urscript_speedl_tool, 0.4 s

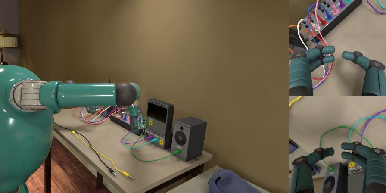R -8 442 1082, 19 97 -14, -14 17 98, 14, tips 0 -16 130, 12 15 131, -12 15 131. L -284 431 1384, 66 70 27, 2 34 -94, 15, tips 0 18 129, 12 -14 130, -12 -14 130. Base. Camera 554, 2 22 98, 100 -9 0

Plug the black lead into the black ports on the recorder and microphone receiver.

speedl(in_tool([0.061, -0.097, 0.006, 0.00, 0.05, 0.58]), a=5) # right
rq_move(228) # right
set_thumb([0.000, 0.000, 0.000]) # right
set_index([0.000, 0.000, 0.000]) # right
set_middle([0.000, 0.000, 0.000]) # right
speedl(in_tool([-0.164, -0.060, -0.105, -0.36, -0.39, 0.48]), a=5) # left
rq_move(227) # left
set_thumb([0.000, -0.003, 0.000]) # left
set_index([0.000, -0.001, -0.001]) # left
set_middle([0.000, 0.002, 0.002]) # left
set_base([0.000, 0.000, 0.000])
